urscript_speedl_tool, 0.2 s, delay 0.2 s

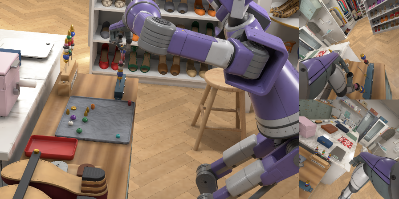R -41 459 1971, 0 100 0, -100 0 7, 96, tips 15 -12 123, 21 106 124, 4 106 125, -13 107 122. L -48 693 1738, -1 100 2, 67 2 -74, 8, tips 18 -30 106, 18 -62 108, 6 -45 64, -10 -42 58. Base. Camera 879, 4 46 89, 100 -9 0

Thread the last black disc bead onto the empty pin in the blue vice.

speedl(in_tool([0.000, 0.000, 0.000, 0.00, 0.00, 0.00]), a=5) # right
rq_move(0) # right
set_thumb([0.000, 0.000, 0.000]) # right
set_index([0.000, 0.000, 0.000]) # right
set_middle([0.000, 0.000, 0.000]) # right
set_ring([0.000, 0.000, 0.000]) # right
speedl(in_tool([0.038, -0.032, 0.037, 0.00, 0.00, 0.00]), a=5) # left
rq_move(255) # left
set_thumb([0.000, 0.000, 0.000]) # left
set_index([0.000, 0.000, 0.000]) # left
set_middle([0.000, 0.000, 0.000]) # left
set_ring([0.000, 0.000, 0.000]) # left
set_base([0.000, 0.000, 0.00])
